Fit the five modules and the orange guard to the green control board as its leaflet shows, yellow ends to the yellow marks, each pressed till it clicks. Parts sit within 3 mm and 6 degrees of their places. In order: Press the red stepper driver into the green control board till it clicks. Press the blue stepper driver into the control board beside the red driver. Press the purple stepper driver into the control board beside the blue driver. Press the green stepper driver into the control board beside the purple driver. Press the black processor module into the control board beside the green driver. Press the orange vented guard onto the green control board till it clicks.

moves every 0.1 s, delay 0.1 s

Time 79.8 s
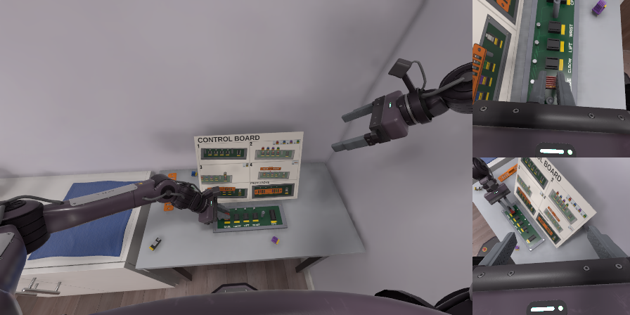C550 R567576337446576535550496586110e556481275 L493670322564577504507499400015e397582277

hold
hold
L500505499
L500507499
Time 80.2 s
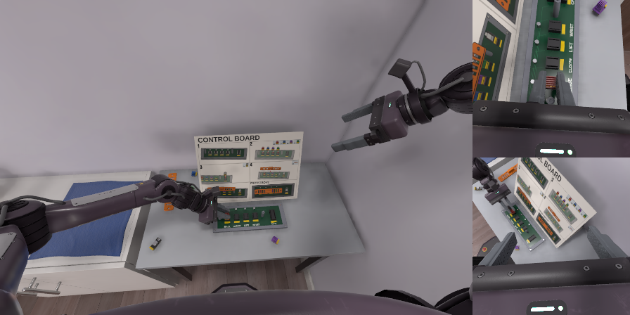C550 R567576338446576535550496586110e556482275 L493671322564577504506499400015e397582277

L500508498
L500509498
L500510498500500501500
L500509498
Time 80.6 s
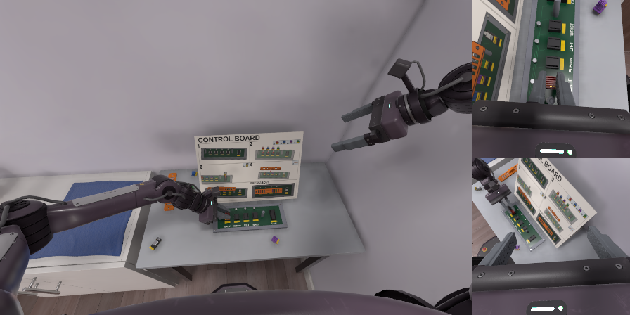C550 R567576338446576535550496586110e556482275 L493672322564576504506500400015e398582277

L499506498
L499503498
L499501498
L500499498
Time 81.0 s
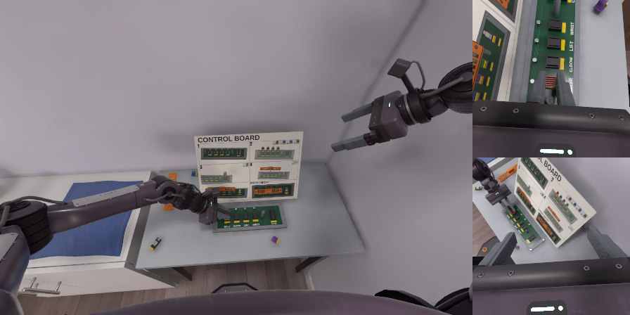C550 R567576338446576535550496586110e556482275 L493672322564577504506500400015e397582277

L500498498
hold
hold
L500498499500500500510
L500498499500500500508
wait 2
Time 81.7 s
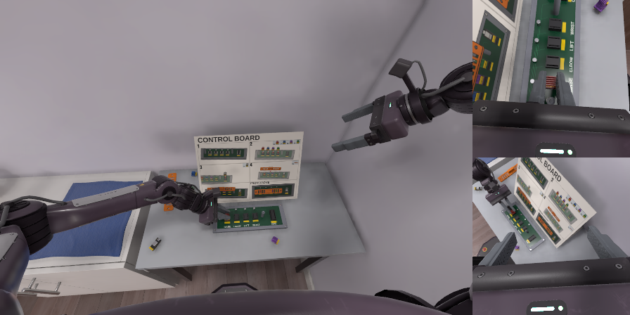C550 R567576337446576535550496586110e556481274 L493672321564577504506500400015e397582276

hold
hold
L499494499
L499483499
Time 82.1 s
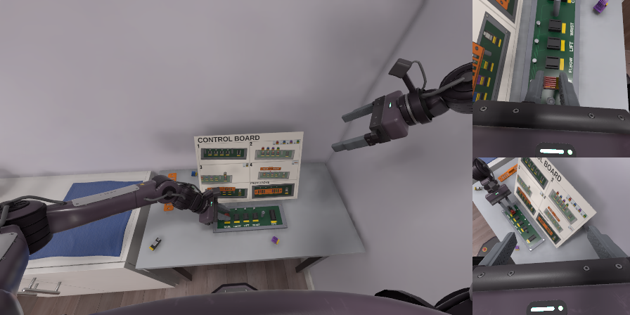C550 R567576337446576535550496586110e556481275 L493671322564577504506500400023e397582277

L493475500500497500506
L480472502500493500500
L466479504500488499500
L453493507500483499500
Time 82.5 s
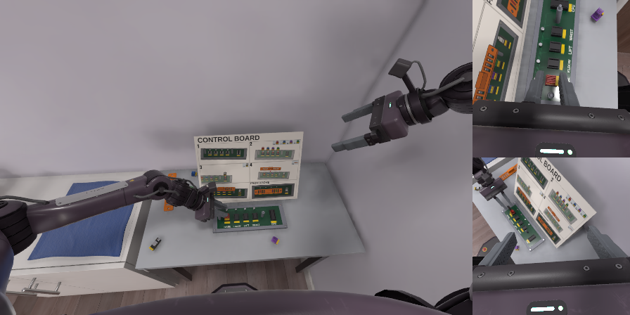C550 R567576337446576535550496586110e556481274 L487661322563577509514500401023e388576270

L446505510500480499500e476489471
L445507515501478499500
L450508523501477499500
L458508534501476499500
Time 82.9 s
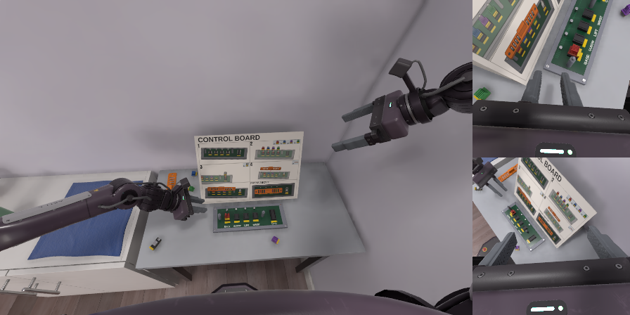C550 R567576338446576535550496586110e556481275 L467661327560576526540500408029e381572261

L470507544501476499500
L483506552501476500500
L491506556501478500500
L496505557501479500500
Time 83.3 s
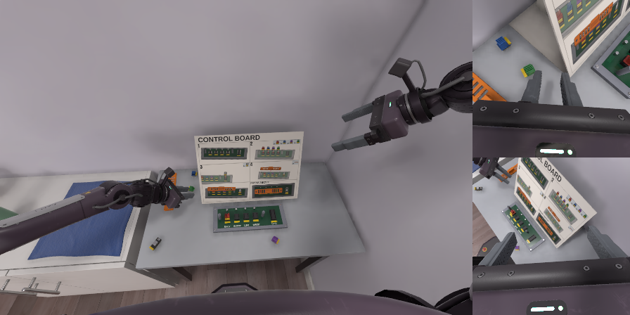C550 R567576338446576535550496586110e556481275 L453665346547575546570500429029e382575261

L498503553501480500500
L499502546501483500500
L499502536501487501500
L499501525501491501500
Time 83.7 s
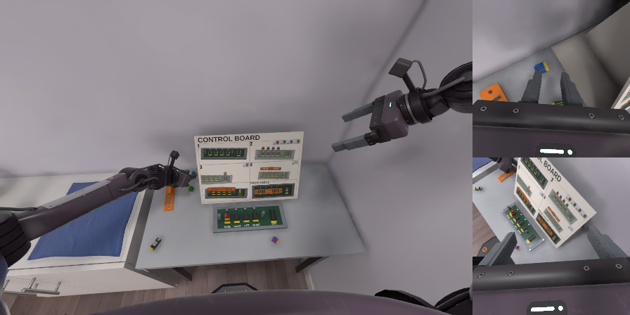C550 R567576337446576535550496586110e556481274 L450668372531574559589500455029e394583272

L500500513500495500500
L501499504500498500500
hold
hold
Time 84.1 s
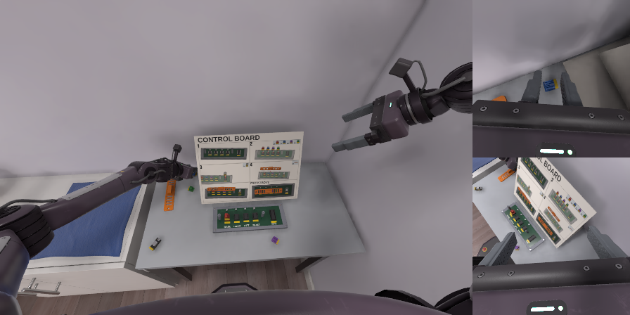C550 R567576337446576535550496586110e556481274 L450668377526574561592500461029e397583274

hold
hold
L500508499
L499515500
L500517499
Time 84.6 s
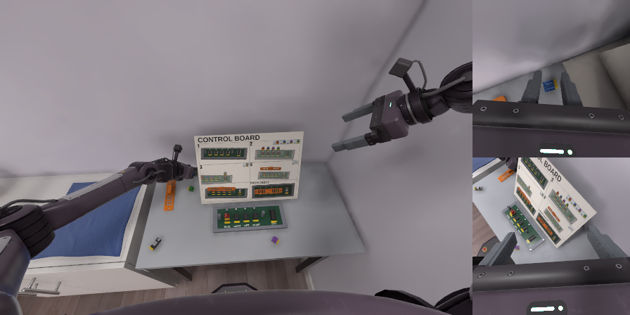C550 R567576337446576535550496586110e556481274 L450671377526574561592500461029e398585275

L500514499500500500471
L500508499
L499501499501500500500
hold
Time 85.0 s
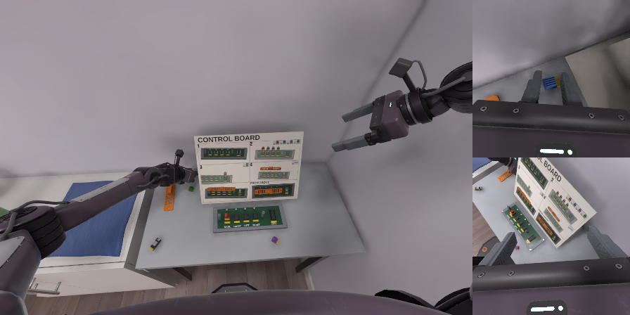C550 R567576337446576535550496586110e556481274 L450676377527574561592500460029e400587275

hold
L500499499
L500497499
L500487499
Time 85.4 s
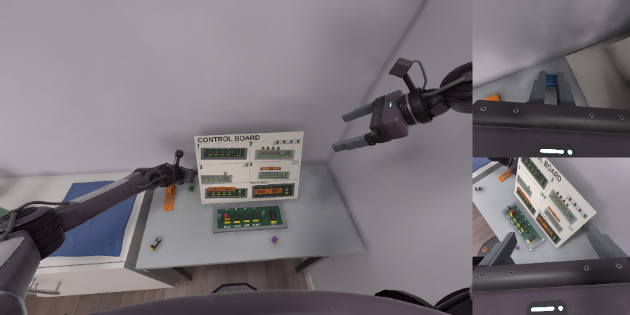C550 R567576337446576535550496586110e556481274 L450676377527574562592500460015e400587275

L500474499
L501460495500502500500
L501454487500504500500
L501466468500510500500
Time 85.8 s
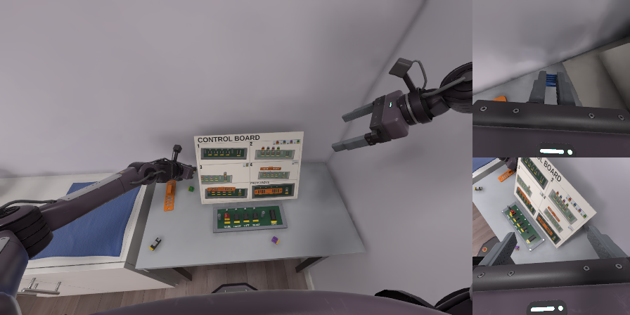C550 R567576337446576535550496586110e556481274 L450663376528574562591500459015e392580272

L503484449499516500500
L504494439499519500500
L505496437500521499500
L511496437500522499500
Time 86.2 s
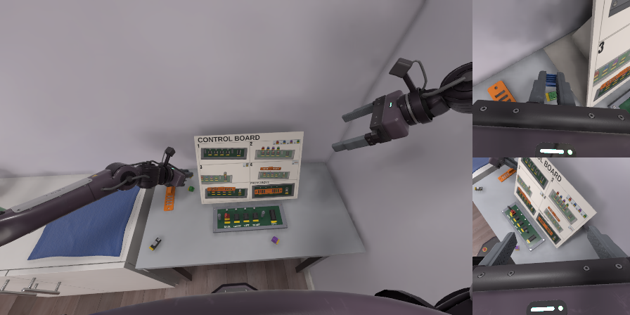C550 R567576337446576535550496586110e556481274 L451655354541574553579501439015e380572259

L520496440500524500500
L534496449499525500500e497493498
L547496460499525500500e505500513
L557495474500524500500
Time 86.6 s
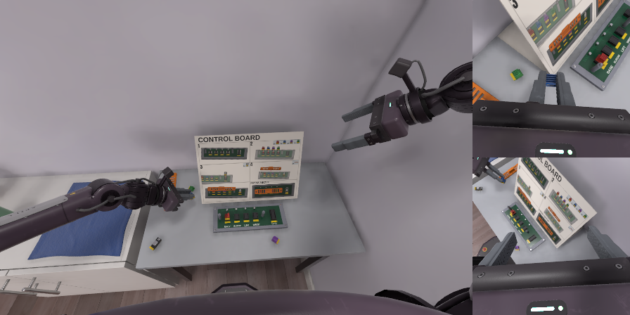C550 R567576338446576535550496586110e557482275 L463653331557574536553500415015e378569257

L560496484500522500500
L559496489499520500500
L556497491499518500500
L546501492500515500500
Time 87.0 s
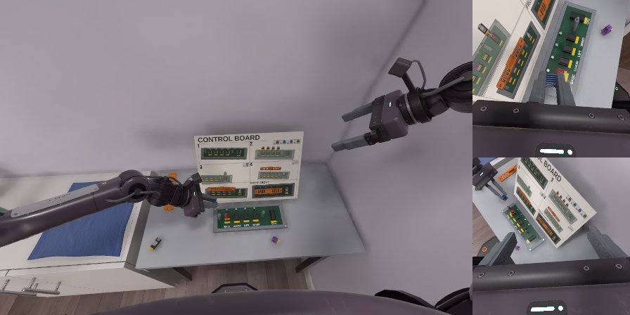C550 R567576338446576535550496586110e556481274 L485652325565574517526500403015e385574268

L535508493501511500500
L522515495500507500500
L511519497500504500500
L504522499
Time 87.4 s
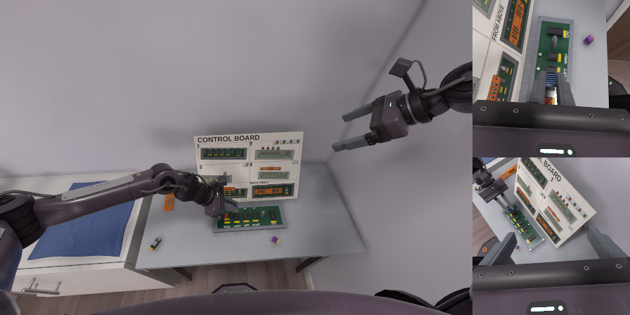C550 R567576337446576535550496586110e556481274 L502657322567574505507500400015e397580279

L501523499
L500521499
L499517499
L499509499
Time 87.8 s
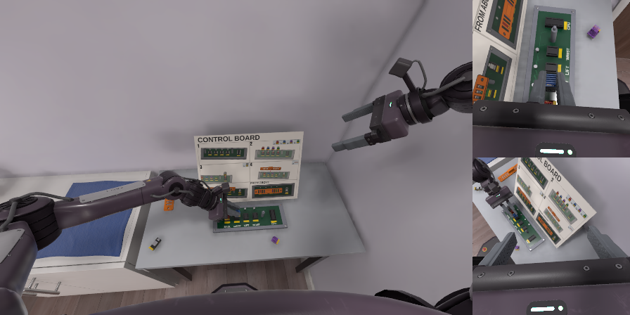C550 R567576337446576535550496586110e556481274 L503667322567574504507500400015e401583279

hold
hold
hold
L499502499500501501500
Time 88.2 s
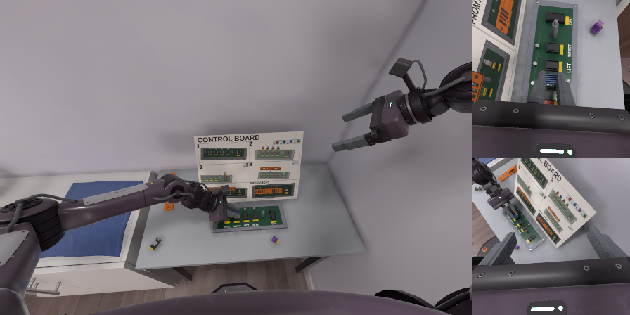C550 R567576337446576535550496586110e556481274 L502668322567574505507500400015e401584279

L499504499500501503500
L500506499
L500506499
hold
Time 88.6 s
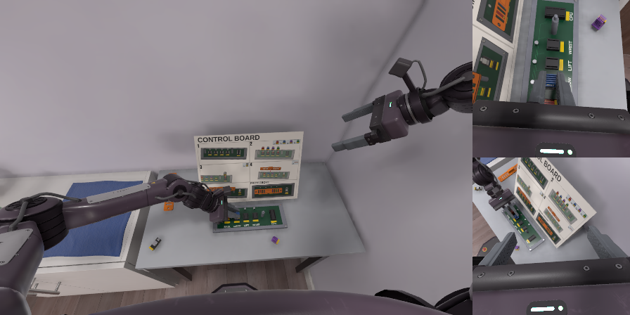C550 R567576337446576535550496586110e556481274 L502670322565576504506500400015e402584279

L499502499
hold
hold
L499500499
L499498499
